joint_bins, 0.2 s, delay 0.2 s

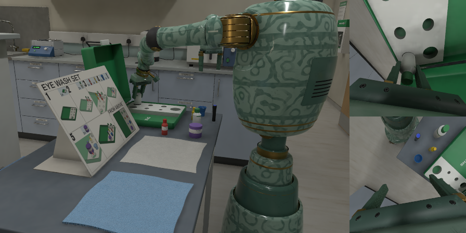R joints 108 14 -99 102 -110 98 -124, 412 -8 1052, 0 0 -100, 0 100 0, 110. L joints 90 26 -111 56 103 -65 64, 656 264 892, 29 6 -96, -19 98 1, 36. Torso joints 357. Base. Camera -638 1033 1249, 75 -59 -30, -61 -79 3

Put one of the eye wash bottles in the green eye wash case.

128 128 128 128 128 128 128 255 126 127 128 125 127 130 126 73 128 128 128 128
